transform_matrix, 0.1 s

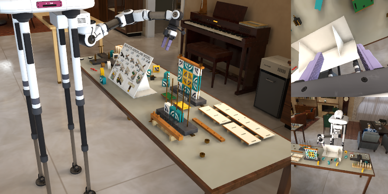R 721 -204 315, -35 4 -94, -22 -98 4, 73. Base. Camera -381 -1891 883, 45 79 -43, 87 -49 2
matrix: 0.911 -0.217 -0.351 0.721 -0.216 -0.975 0.043 -0.204 -0.352 0.037 -0.935 0.315; gripper: 0.073
base: 0.000 0.000 0.000

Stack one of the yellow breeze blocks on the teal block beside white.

matrix: 0.896 -0.303 -0.325 0.746 -0.296 -0.952 0.071 -0.140 -0.331 0.033 -0.943 0.315
